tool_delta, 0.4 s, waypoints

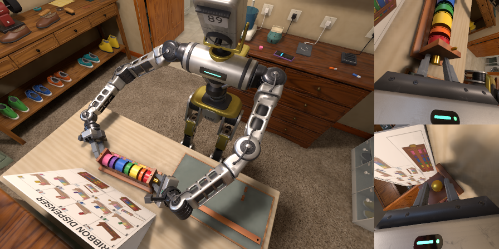R -394 753 367, 41 31 -86, 17 90 40, 37. L -120 748 247, -51 61 61, 33 -51 79, 32. Base. Camera 799, 1 81 59, 100 -1 0

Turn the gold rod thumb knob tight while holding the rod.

R500501503498500503501 L499499500504500503500 B500500500
